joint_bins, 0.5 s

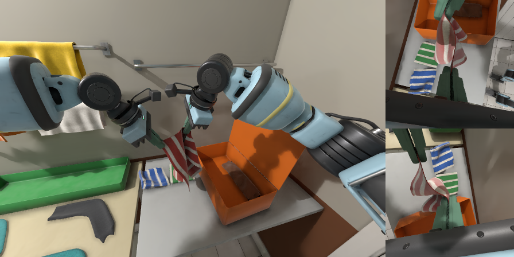R joints 121 19 -67 87 80 -89 -36, 583 -16 1136, 37 32 -87, 89 16 44, 2. L joints 148 34 -109 100 116 -55 -22, 542 69 1110, 25 -46 -85, -96 -18 -19, 2. Torso joints 414. Base. Head -5 29. Camera 200 -7 1348, 87 -7 -48, -8 -100 0

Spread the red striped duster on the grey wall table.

118 129 137 126 143 133 124 0 146 98 128 106 117 65 143 13 128 128 128 128 128 128
